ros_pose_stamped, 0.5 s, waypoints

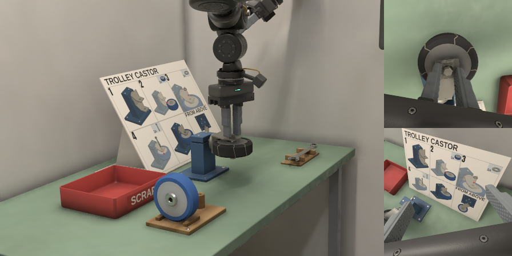R 604 -262 369, 66 39 -63, 54 -84 5, 110. L 504 13 134, 0 0 -100, 44 90 0, 21. Base. Camera -53 1321 472, 44 -87 -22, -89 -45 -4
right_pose: {position: {x: 0.6042, y: -0.2622, z: 0.3687}, orientation: {x: -0.864, y: -0.267, z: -0.416, w: 0.100}}
right_gripper: {position: 0.1100}
left_pose: {position: {x: 0.5040, y: 0.0132, z: 0.1340}, orientation: {x: -0.228, y: -0.974, z: -0.001, w: 0.001}}
left_gripper: {position: 0.0208}
base: {forward: 0.0000, left: 0.0000, turn_left: 0.000}

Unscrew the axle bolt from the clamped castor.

right_pose: {position: {x: 0.6041, y: -0.2624, z: 0.3688}, orientation: {x: -0.863, y: -0.267, z: -0.417, w: 0.100}}
left_pose: {position: {x: 0.5043, y: 0.0133, z: 0.1342}, orientation: {x: -0.494, y: -0.870, z: -0.001, w: 0.001}}
base: {forward: -0.0001, left: 0.0000, turn_left: 0.000}
